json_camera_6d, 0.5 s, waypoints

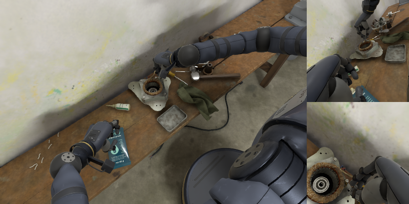R 33 -124 896, -1 45 89, -70 -64 32, 3, tips 15 36 124, 24 52 126, 6 55 125, -10 41 64, -21 39 58. L -124 121 709, 31 30 90, -16 95 -27, 7, tips 18 -31 107, 18 -63 108, 6 -43 74, -10 -40 66, -21 -39 60. Base. Camera 783, -3 -53 -85
{"right": {"position": [0.033, -0.124, 0.896], "rotation": [-0.714, 0.622, -0.321, -0.700, -0.639, 0.319], "gripper": 0.003, "thumb": [0.015, 0.036, 0.124], "index": [0.024, 0.052, 0.126], "middle": [0.006, 0.055, 0.125], "ring": [-0.010, 0.041, 0.064], "little": [-0.021, 0.039, 0.058]}, "left": {"position": [-0.124, 0.121, 0.709], "rotation": [0.938, 0.062, -0.342, -0.159, 0.951, -0.265], "gripper": 0.007, "thumb": [0.018, -0.031, 0.107], "index": [0.018, -0.063, 0.108], "middle": [0.006, -0.043, 0.074], "ring": [-0.010, -0.040, 0.066], "little": [-0.021, -0.039, 0.060]}, "base": [0.000, 0.000, 0.000]}

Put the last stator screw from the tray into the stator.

{"right": {"position": [0.033, -0.125, 0.898], "rotation": [-0.712, 0.628, -0.312, -0.701, -0.614, 0.364], "gripper": 0.001, "thumb": [0.015, 0.037, 0.124], "index": [0.024, 0.051, 0.125], "middle": [0.006, 0.055, 0.125], "ring": [-0.010, 0.041, 0.064], "little": [-0.021, 0.039, 0.059]}, "left": {"position": [-0.124, 0.121, 0.709], "rotation": [0.938, 0.062, -0.342, -0.159, 0.951, -0.266], "gripper": 0.006, "thumb": [0.018, -0.032, 0.106], "index": [0.018, -0.063, 0.108], "middle": [0.006, -0.044, 0.074], "ring": [-0.010, -0.039, 0.065], "little": [-0.021, -0.039, 0.059]}, "base": [0.000, 0.000, 0.001]}
